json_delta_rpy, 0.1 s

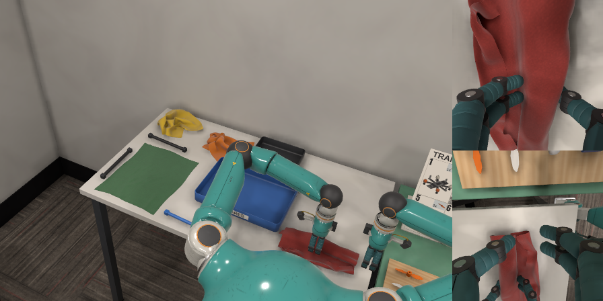R 360 -190 101, 0 0 -100, -100 1 0, 29, tips 0 -24 145, 12 23 147, -12 23 147. L 401 -27 24, 1 0 -100, 100 -2 1, 34, tips 0 39 145, 12 -13 146, -12 -12 147. Base. Camera -567 -84 1163, 71 29 -64, 42 -91 5

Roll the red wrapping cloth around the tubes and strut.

{"right": {"grip": 0.24}, "left": {"grip": 0.15}}
